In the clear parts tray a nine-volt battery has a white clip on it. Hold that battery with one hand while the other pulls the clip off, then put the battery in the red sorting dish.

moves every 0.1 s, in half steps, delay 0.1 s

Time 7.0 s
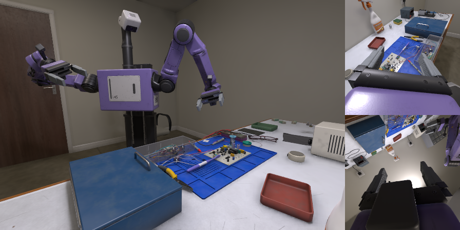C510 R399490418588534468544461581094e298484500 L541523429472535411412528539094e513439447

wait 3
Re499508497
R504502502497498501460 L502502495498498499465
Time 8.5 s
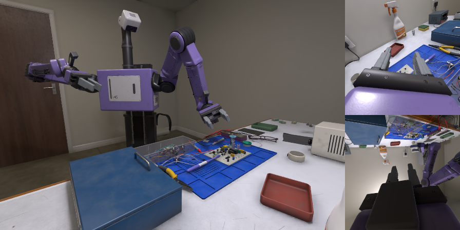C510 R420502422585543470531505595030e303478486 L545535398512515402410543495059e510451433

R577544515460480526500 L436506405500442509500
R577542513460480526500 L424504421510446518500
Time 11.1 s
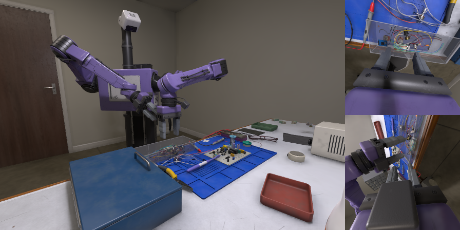C510 R481535432569557456451582531030e375455446 L496554414500600500419500441059e559478465

L499516502e504520500
L500506500e504516502
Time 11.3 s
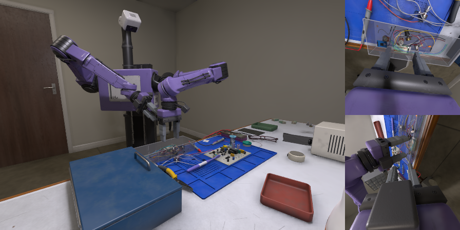C510 R481535432569557456451582531030e375455446 L496557414500600500419500441059e560482465

R500500500 Le502514501
hold
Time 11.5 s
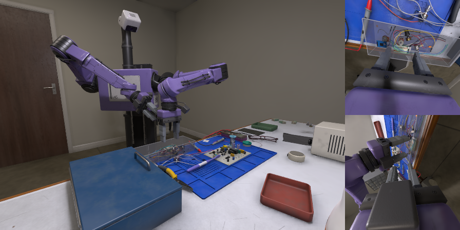C510 R481535432569557456452582531030e375455446 L496557414500600500419500441059e560483465

hold
hold
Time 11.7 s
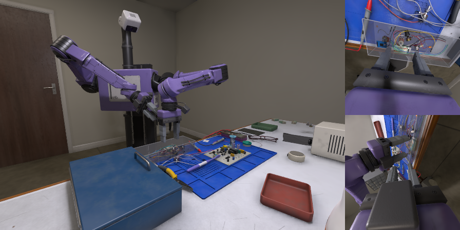C510 R481535432569557456451582531030e375455446 L496557414500600500419500441059e560484465

L498514504
L497526507
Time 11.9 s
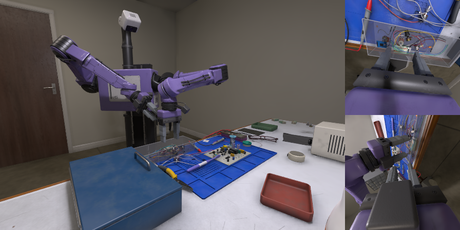C510 R481535432569557456452582531030e375455446 L496557414500600500419500441059e560484465

L496536509
L497534507
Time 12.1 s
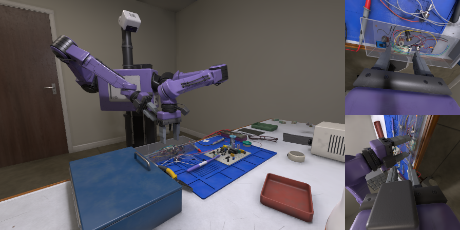C510 R481535432569557456452582531030e375455446 L496560415500600500420500441059e560484465

L496530505
L497526503
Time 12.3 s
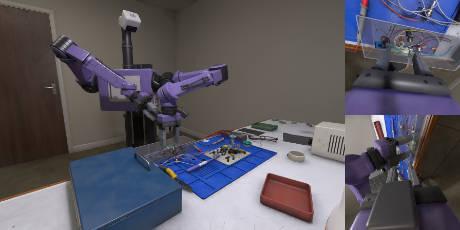C510 R481535432569557456452582531030e375455446 L495563415500600500419500441059e560484464

L496522500
L496520498
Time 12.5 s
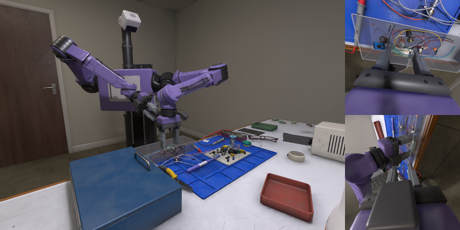C510 R481535432569557456452582531030e375455446 L495565416500600500419500441059e559484463

L496520498
L498520499
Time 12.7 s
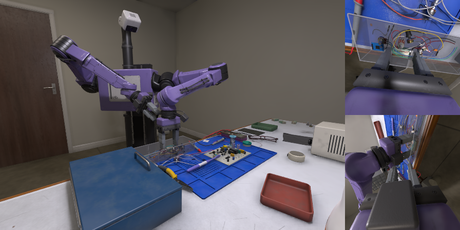C510 R481535432569557456452582531030e375455446 L495566415500600500419500441059e559483462

L499518502
L499516502502500501495
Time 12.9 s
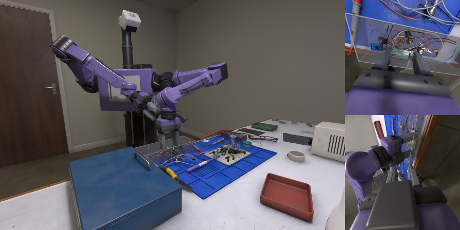C510 R481535432569557456452582531030e375455446 L495567415500600499419500441059e558483461

L501512503
L501510503502500501495
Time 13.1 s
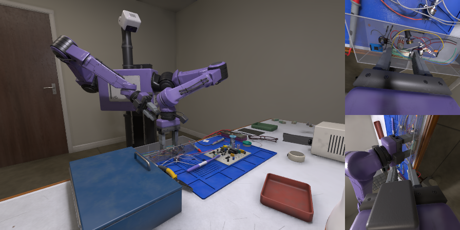C510 R481535432569557456452582531030e375455446 L494567415501600499419500441055e558483461

hold
L501508503502500501495
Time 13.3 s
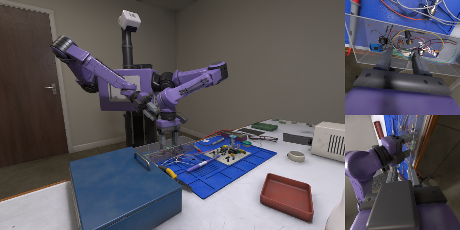C510 R481535432569557456452582531030e375455446 L494568415500600500419500441055e558483461

hold
hold
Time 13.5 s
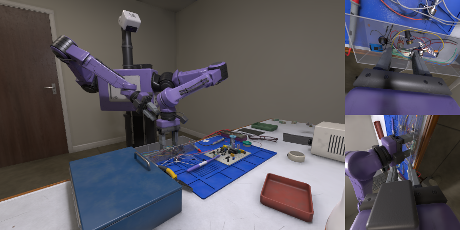C510 R481535432569557456452582531030e375455446 L494568415500600500419500441054e558483461

hold
L501508503500500500500
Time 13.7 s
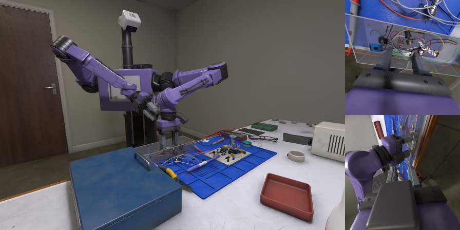C510 R481535432569557456452582531030e375455446 L494568415500600500419500441054e558483461

hold
L501500503502500501500
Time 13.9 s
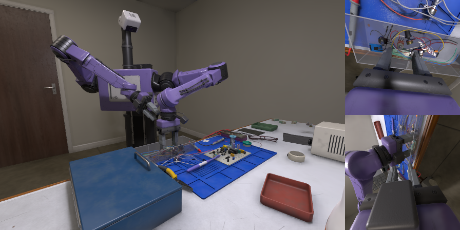C510 R481535432569557456452582531030e375455446 L494568415500600500419500441054e558483461

L504488502505500504500
Re492514490 L504482502
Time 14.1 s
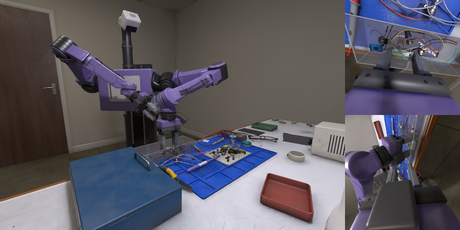C510 R481535432569557456452582531030e375455446 L494568415500600500419500441054e558483461

Re477540474 L504482502505498504500
Re462574458
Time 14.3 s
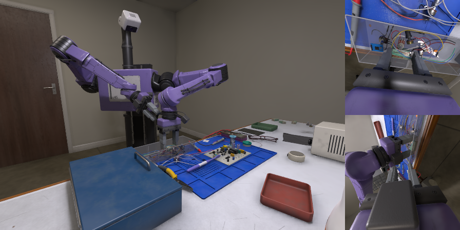C510 R481535432569557456451582531030e374456446 L495566415498600501419499441054e559484462

Re455596453
Re456610456
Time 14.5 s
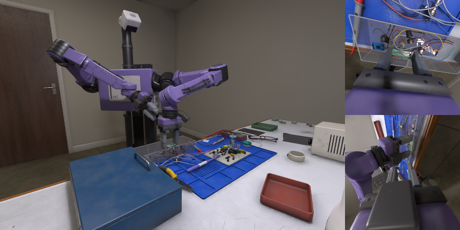C510 R481535432569557456451582531030e372460443 L495565415498600502420499440054e559485463

Re462614463
Re463618470
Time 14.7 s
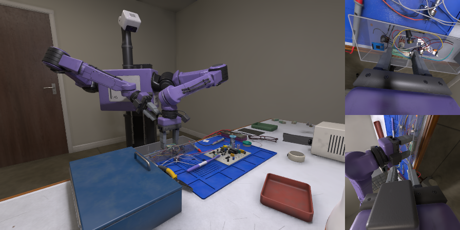C510 R481535432569557456451582531030e368468439 L495565415498600502420500440054e560485463

Re472624479
Re474628486
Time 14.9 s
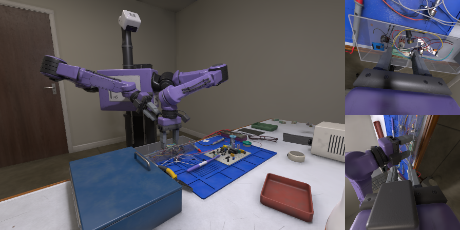C510 R481535432569557456451582531030e365478436 L495565415498600502420499440054e559485463

Re478630494
Re489628504
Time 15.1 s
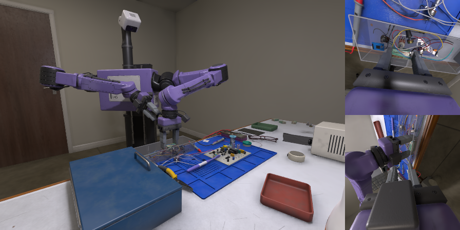C510 R481535432569558456451582531030e363488435 L495565415498600502420499440054e559485463

R503502499500502500500e498620510 L500496500
R512508497500506500500e514586508 L504486500505500504500
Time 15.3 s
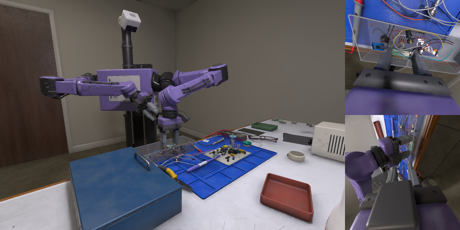C510 R481535432569558456451582531030e362498435 L495565415498600502420499440054e559485463

R524516491500514500500e540550505 L507474499510498511500
R544530485498522499500 L513470500518494519500
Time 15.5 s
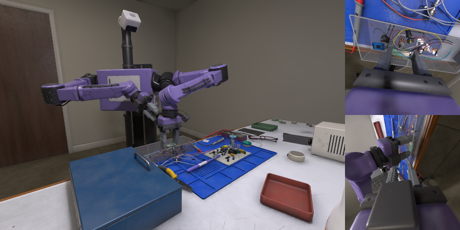C510 R481536431568558455452582532030e362507435 L495564415497600503420499440054e560485463

R560540479498530499500 L515470500524492524500
R571548475498532499500 L519476502529492529500
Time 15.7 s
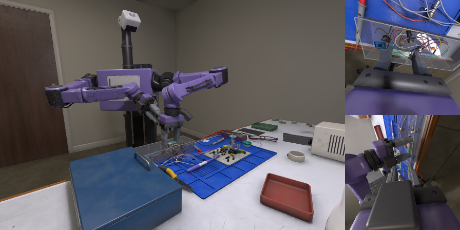C510 R485538430566558451454582534030e366509436 L496562415491599508421498439054e561488466

R569546474500532500500 L519480502532492532500
R558542474500524500500 L520482500533492533500
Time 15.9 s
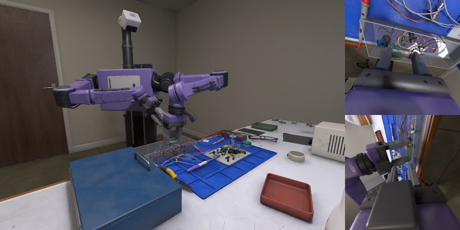C510 R491542428561557445457582538030e374510436 L498560415483597516423497437054e562492468

R545536474500516500500 L519482502533490533500
R531528475 L518480499531492529500
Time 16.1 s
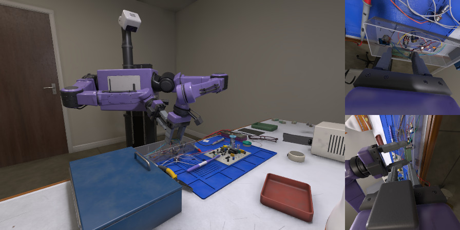C510 R496545426557558441460582541030e382511437 L499558415473593524425495435054e562495470

R521522479500504500500 L515482500527492528500
R513514486 L512486499521494521500
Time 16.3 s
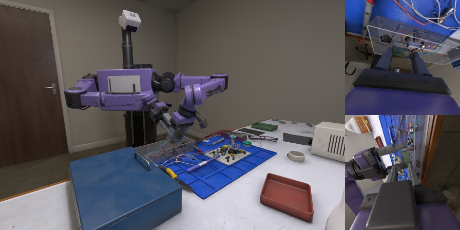C510 R498548424555558440461582542030e386512438 L501557415465588531427494432054e562495470

R508508493 L509490500515496516500
L504494500509498509500
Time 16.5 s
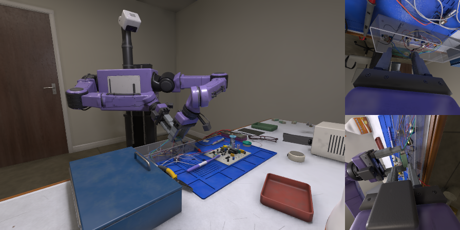C510 R499549422555558440461582542030e387513438 L502556415459584536428494431054e562495469

hold
R500500500
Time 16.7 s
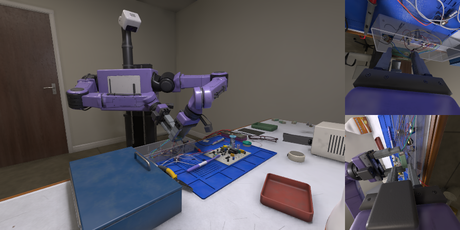C510 R500549422555558440461582542030e387513438 L502555415456582537429494430054e562493469

hold
hold
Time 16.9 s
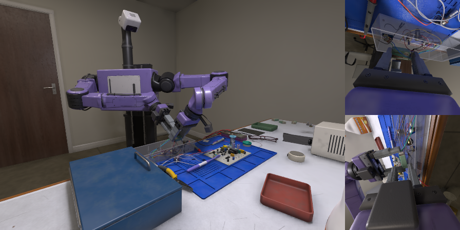C510 R500549422555558440461582542030e387513438 L502555415456582538429494430054e562493468

hold
hold
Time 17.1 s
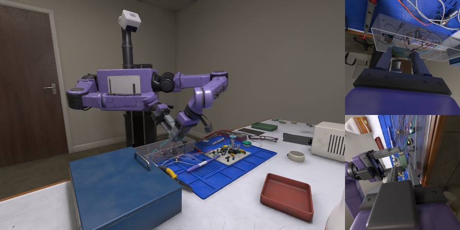C510 R500549422555558440461582542030e387513438 L502555415456582538429494430054e562493468

R504506495496502500500 L500496500
R510512492493502501500 L500492500
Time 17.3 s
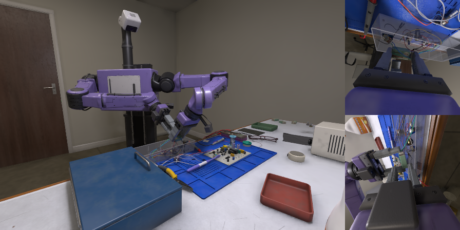C510 R500549422555558440461582542030e387513438 L502555415456582538429494430054e562493468

R516520485493502501500
R517520482495502502500
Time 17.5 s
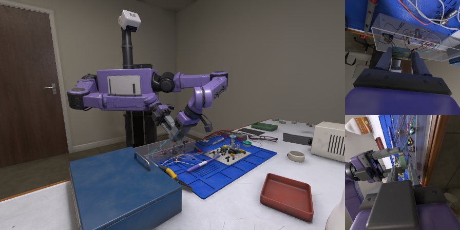C510 R501550421554556438461583541030e388513439 L502555415456582538429494430054e562493469

R518522480e517518510
R515518481
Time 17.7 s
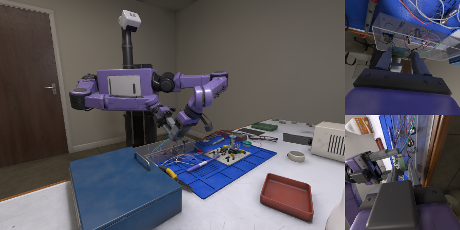C510 R502552420554556437461583540030e390514439 L502554415456582538429494430054e562493469

R511512485
hold
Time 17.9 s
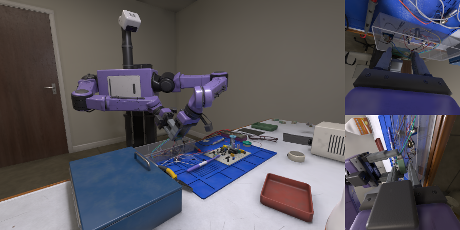C510 R504554418553556437461583540030e391515440 L502554415456582538429494430054e562493469

hold
R500500500500500500470
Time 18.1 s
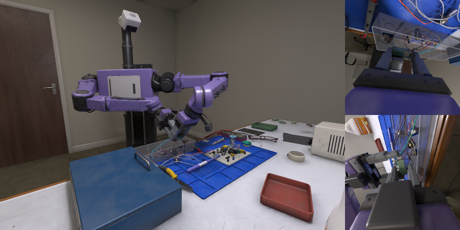C510 R504554418553556437461583540030e392516441 L502554415456582538429494430054e562493469

hold
hold
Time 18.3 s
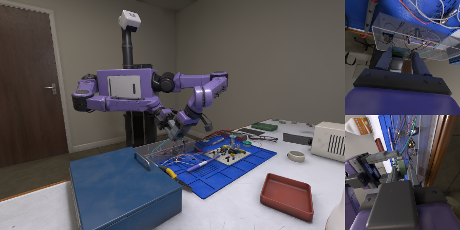C510 R504554418553556437460583540017e392516441 L502554415456582538429494430054e562493469

hold
hold
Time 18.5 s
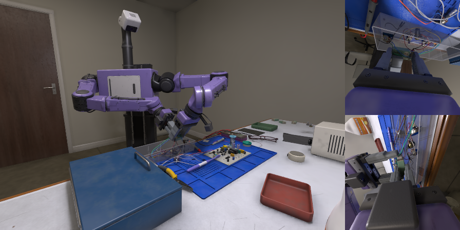C510 R504554418553556437460583540016e392516441 L502554415457582538429494430054e562493469

L499500502
L499500502500498500505
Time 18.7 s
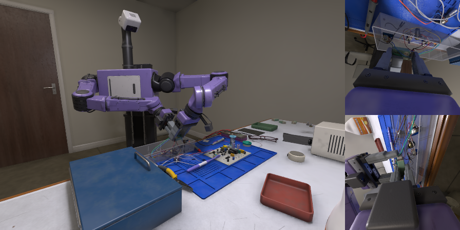C510 R504554418553556437460583540016e392516441 L502554415457582538429494430054e562493469

hold
hold
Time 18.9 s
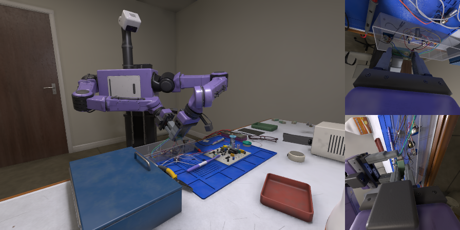C510 R504554418553556437460583540016e392516441 L502554415457582538429494430054e562493469

hold
hold
hold
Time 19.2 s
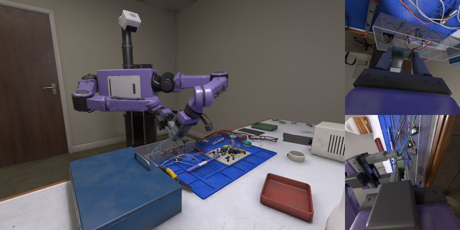C510 R504554418554556437460583540016e392516441 L502554415456582538429495430054e562494469

L497500501500500500510
hold
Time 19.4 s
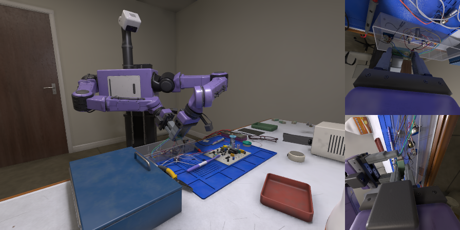C510 R504554418554556437460583540016e392516441 L502554415456582538429494430054e562494469

hold
L500500500
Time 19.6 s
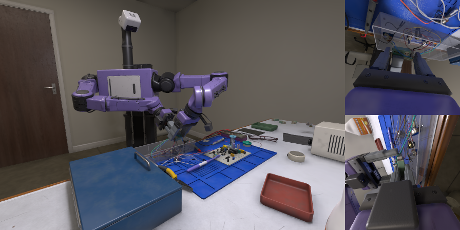C510 R504554417553556437461583540016e392516441 L502554415457582538429495430064e562493469

L504494495
L511480490
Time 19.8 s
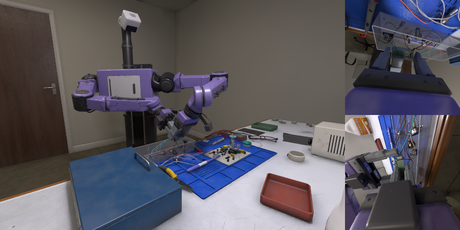C510 R504554417553556436461583540016e392516441 L502554415457582538429495430064e562493469

L515468482504492495495
L514460478512476488500e498484490
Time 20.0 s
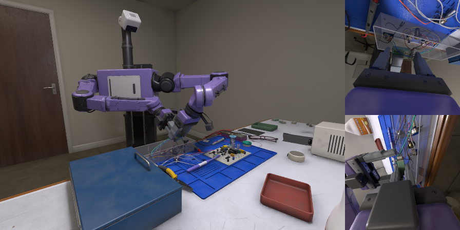C510 R504554417553556437461583540016e392516441 L503553415456582538429495430064e562493469

L506466477524454476500
L497478477536430466500
